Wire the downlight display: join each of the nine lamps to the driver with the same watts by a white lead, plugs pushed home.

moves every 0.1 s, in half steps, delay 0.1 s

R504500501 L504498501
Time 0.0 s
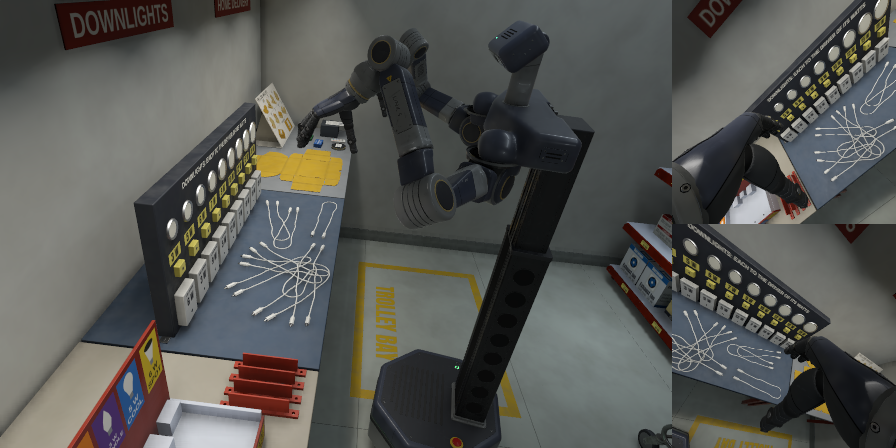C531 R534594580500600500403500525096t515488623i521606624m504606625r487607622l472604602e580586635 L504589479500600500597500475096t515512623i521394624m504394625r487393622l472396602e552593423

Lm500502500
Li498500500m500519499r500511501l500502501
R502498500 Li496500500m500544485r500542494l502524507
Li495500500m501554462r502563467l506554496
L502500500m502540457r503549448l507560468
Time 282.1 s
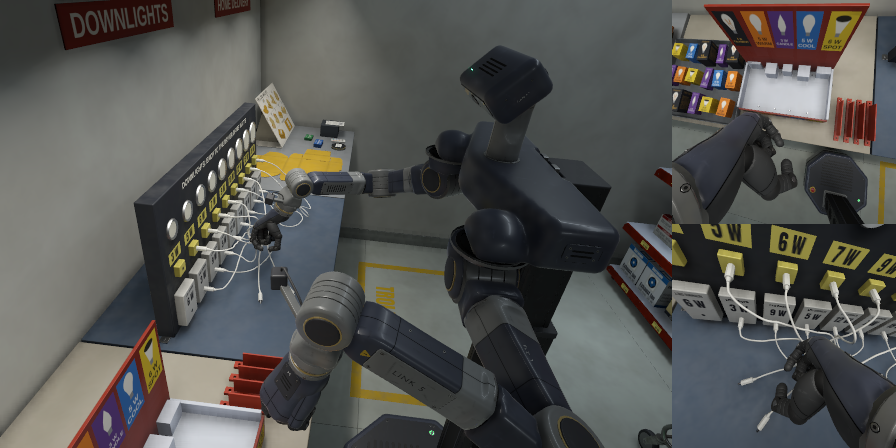C531 R465687506510592463411525539010t517529606i517565608m507543574r490541566l479540559e552645554 L500644353532582548573447542011t518471606i518434607m506456574r490460566l479461560e572618316

R518518496506464506500
R518518496506464506500
R518516496506464508500
R518518496504462508500
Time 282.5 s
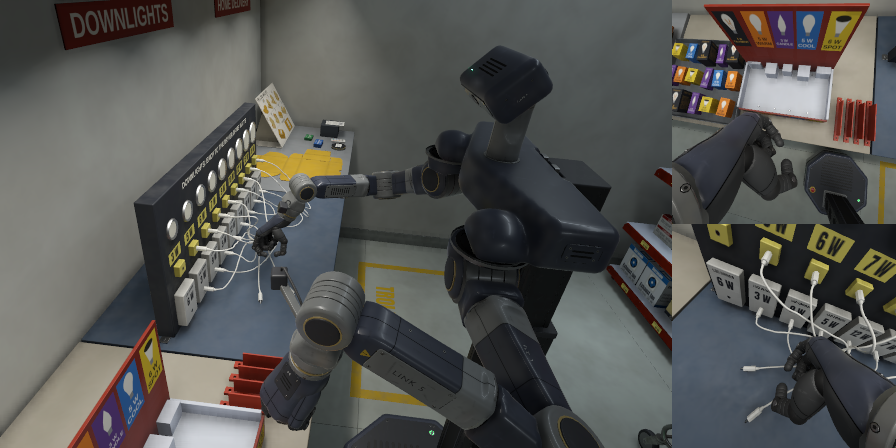C531 R469691505515594470403520514010t517529606i517565608m507543574r490541566l479540559e556647555 L500643353532582548573447542011t518471606i518434607m506456574r490460566l479461560e572618316

R516518496504462508500e514502506
R516518496504464508500e512500506
R518516498504464508500e514502504
R518518496504464510500e516506500
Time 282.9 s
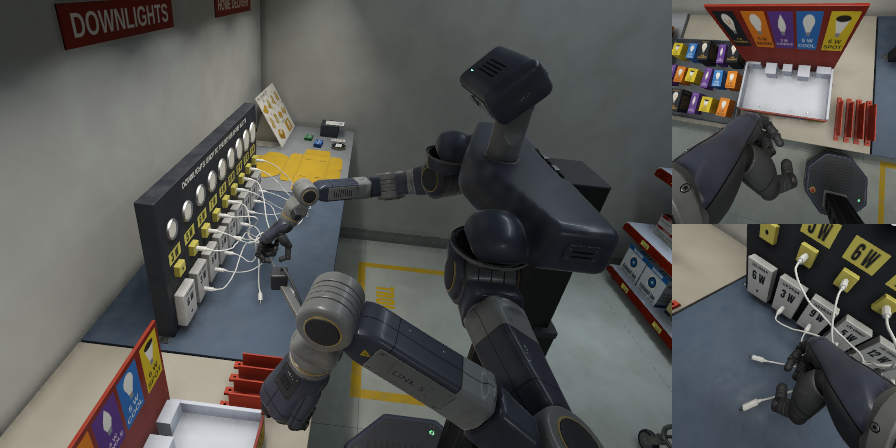C531 R472696505516596478402514487010t517529606i517565608m507543574r490541566l479540559e559647556 L500643353532582548573447542011t518471606i518434607m506456574r490460566l479461560e572618315

R518518496502464510500
R518518496502464508500
R518518494502464508500
R520518496500464510500
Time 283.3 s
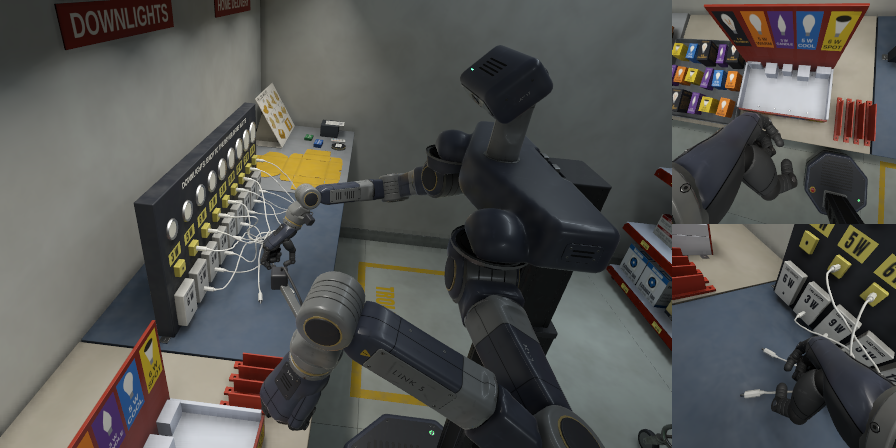C531 R475700504515598484408508461010t517529606i517565608m507543574r490541566l479540559e562649556 L500643353532582548573447542011t518471606i518434607m506456574r490460566l479461560e572618316

R520518496498464510500
R520518496498466510500
R518518496500470508500
R516512498500476506500e500502500
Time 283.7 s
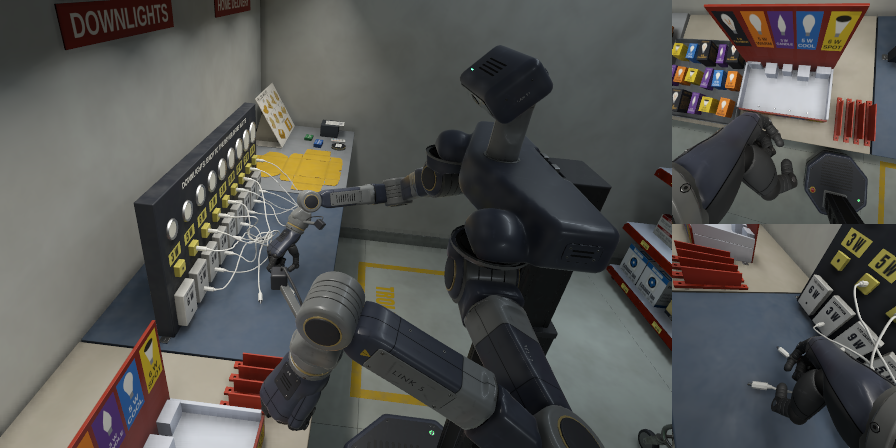C531 R479704503512598486420501439010t517529606i517565608m507543574r490541566l479540559e565652554 L500643353532582548573447542011t518471606i518434607m506456574r490460566l479461560e572618316

R510508498500484504500
R506504500
hold
hold
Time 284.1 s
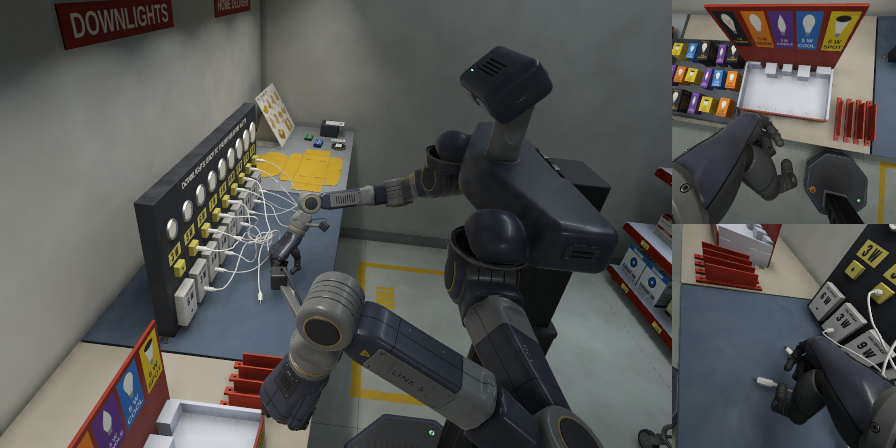C531 R480705503511599487425500434010t517529606i517565608m507543574r490541566l479540559e565652555 L500643353532582548573447542011t518471606i518434607m506456574r490460566l479461560e572618315

hold
R506508496504492504500
R508518492506486506500
R510526490506486506500
R508534494506488506500
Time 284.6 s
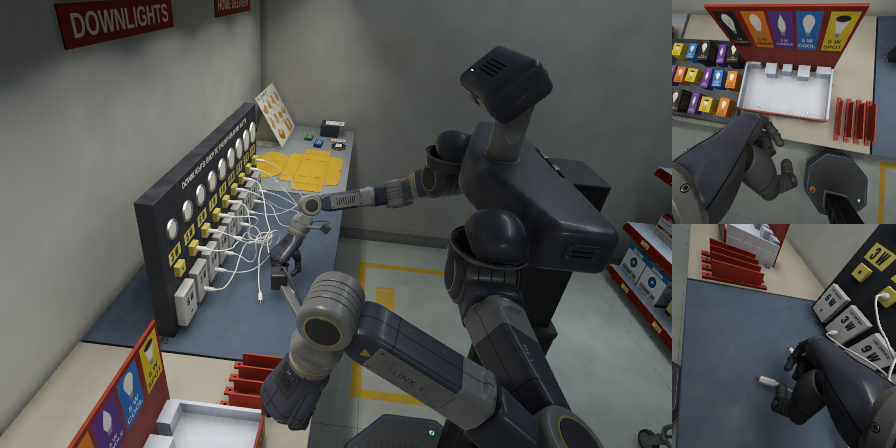C531 R481708502509599491429500429010t517529606i517565608m507543574r490541566l479540559e565654554 L500643353532582548573447542011t518471606i518434607m506456574r490460566l479461560e572618316

R506538496504492504500
R504536498
R502530502
R502522500
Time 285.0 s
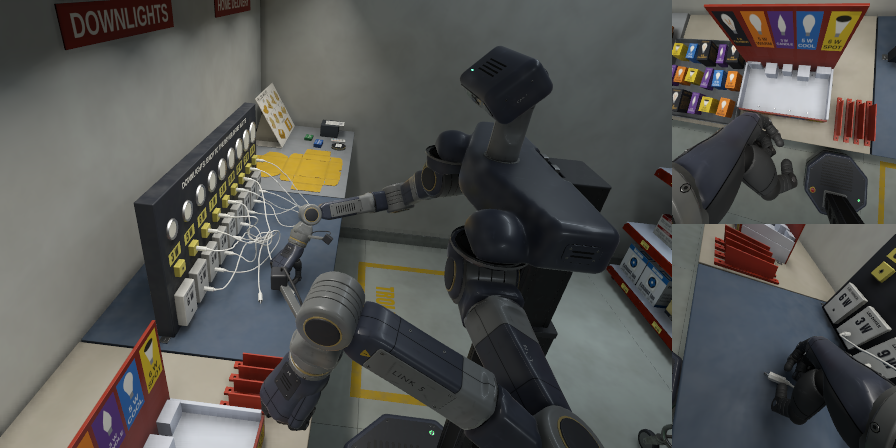C531 R482716501507600493433500426010t517529606i517565608m507543574r490541566l479540559e566657551 L500643353532582548573447542011t518471606i518434607m506456574r490460566l479461560e572618315

R502510500
R502502500
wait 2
Rt500505500i500495500
hold
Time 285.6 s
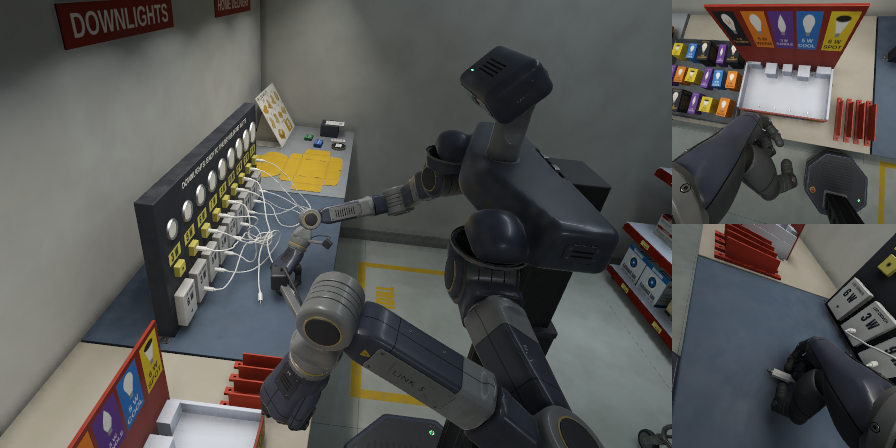C531 R482718501507600493433500426010t517529606i518565608m507543574r490541566l479540559e566658551 L500643353532582548573447542011t518471606i518434607m506456574r490460566l479461560e572618316

Ri501495500
Ri501495500
Rt500501500i501495500
Rt501502498i501496497
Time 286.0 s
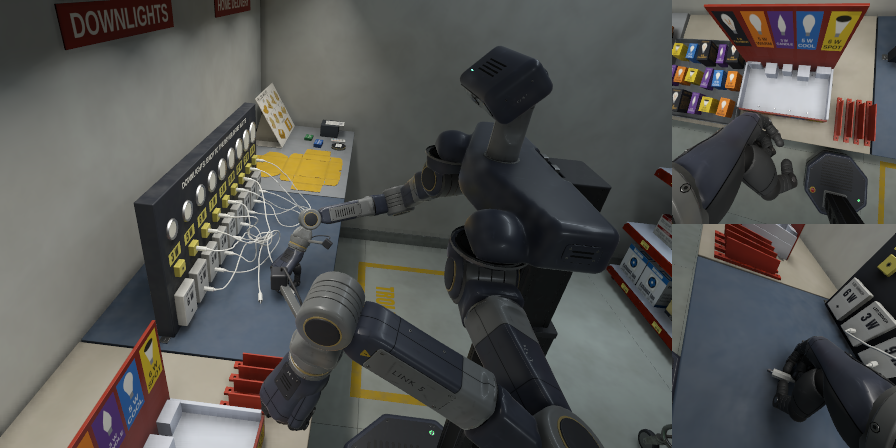C531 R482718501507600493433500426002t517534606i519559608m507543574r490541566l479540559e566658551 L500643353532582548573447542011t518471606i518434607m506456574r490460566l479461560e572618316

Rt502513492i503487491m500500498r500500498l500500498
Rt503523484i504480484m500500497r500500497
R502492500500502500500t503524484i505479484m500500497l501500497e498492506
R502478498500506500500t503525484i505477484m500500497r500500497e500488510
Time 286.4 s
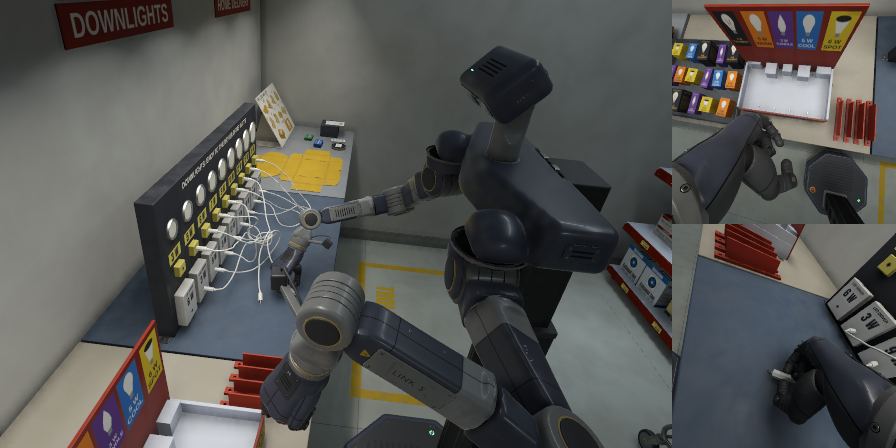C531 R482718501507600493433500426000t518535604i519557606m507543572r490541563l478540558e566657551 L500643353532582548573447542011t518471606i518434607m506456574r490460566l479461560e572618316

R500462496500514500500m500500497r500500497l501501498e504486512
R498450494500522500500m500500497l500500498
R494450490500528498500t504525482i505477482m500500497r500500497l500500498
R488460486500532494500
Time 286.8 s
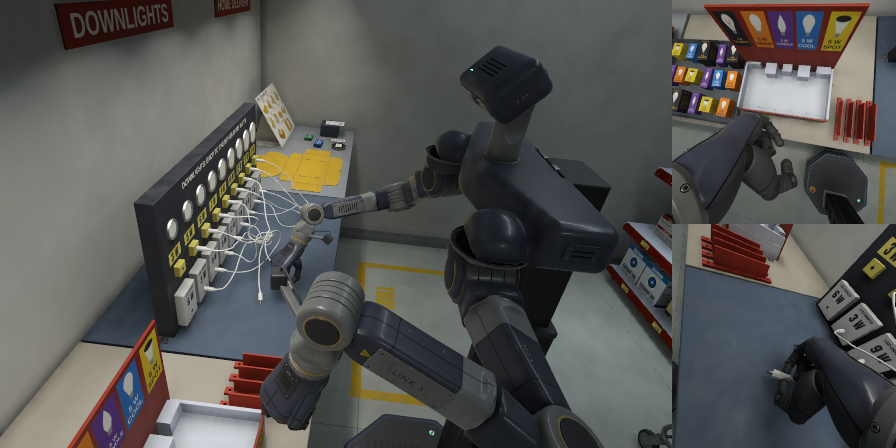C531 R481710500507599493424500435000t517536605i519556607m507543568r490540560l479540555e566654554 L500643353532582548573447542011t518471606i518434607m506456574r490460566l479461560e572618316

R484476482500534492500m500500497r500501497l500501498
R482488482500534490500
R480494482498536490500
R480496482498536490500m500501498r499501499l500501498
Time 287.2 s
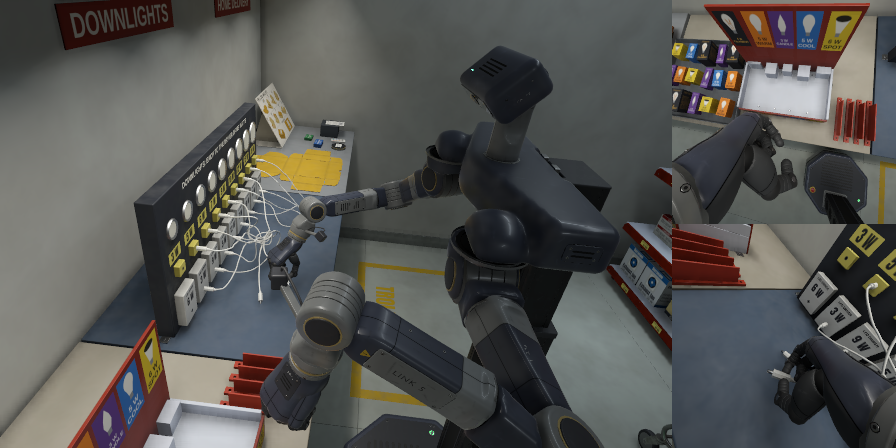C531 R477705496511599490410506456000t517536605i519556607m507543565r490541557l479541553e561654552 L500643353532582548573447542011t518471606i518434607m506456574r490460566l479461560e572618315

R482496482498536490500e470502486
R482496482496536492500e470502486
R480496482496536492500m500501499r500501499
R480496482496536492500
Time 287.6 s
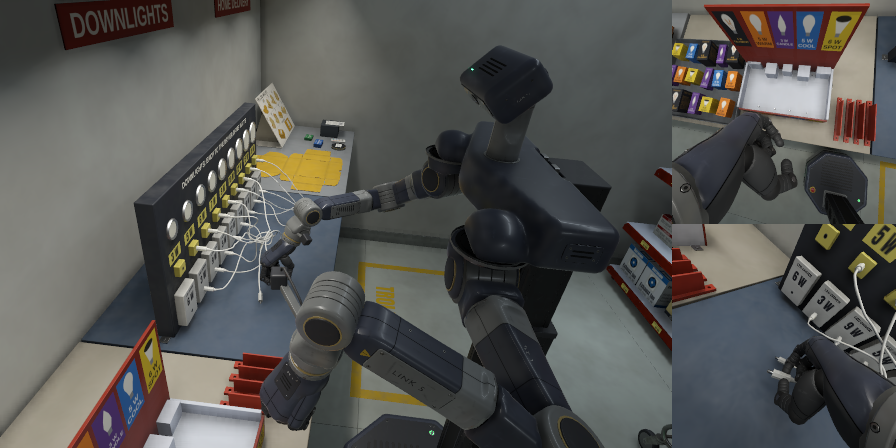C531 R473704491515598485402512481000t517536605i519556607m507544563r490542557l478542551e555655549 L500644353532582548573447542011t518471606i518434607m506456574r490460566l479461560e572618316

R480496482496536492500
R482496482494536492500
R482496482494536492500
R482496482494536492500
